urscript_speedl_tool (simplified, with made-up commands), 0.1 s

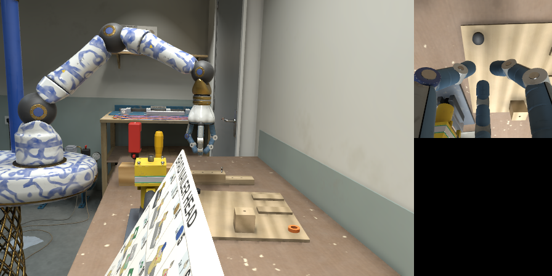R -12 241 1088, 1 100 -3, 86 -2 -52, 21, tips 0 -19 146, 16 9 146, -16 9 146. Base. Camera 400, 1 18 98, 100 -3 0

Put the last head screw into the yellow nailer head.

speedl(in_tool([0.245, -0.016, 0.068, 0.06, 0.07, -0.01]), a=5)
rq_move(216)
set_thumb([0.000, 0.000, 0.000])
set_index([0.000, 0.000, 0.000])
set_middle([0.000, 0.000, 0.000])
set_base([0.000, 0.000, 0.00])
